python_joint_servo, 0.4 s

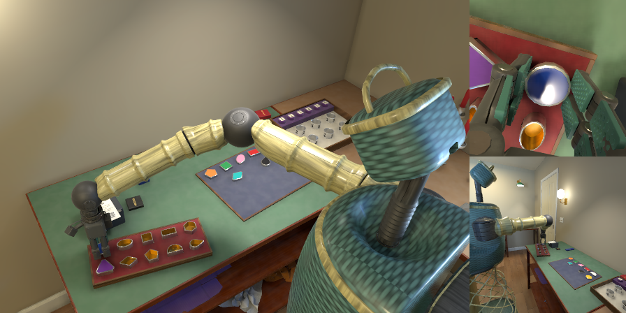R joints 95 -8 65 66 106 69 2, 763 299 49, -1 0 -100, 93 -37 -1, 45. Torso joints 643. Camera -117 576 1156, 55 -53 -65, -67 -75 4
arm.servo_j([1.658, -0.143, 1.142, 1.152, 1.851, 1.213, 0.032])
arm.gripper.move(0.045)
torso.move(0.643)

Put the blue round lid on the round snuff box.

arm.servo_j([1.657, -0.143, 1.141, 1.154, 1.848, 1.208, 0.035])
arm.gripper.move(0.055)
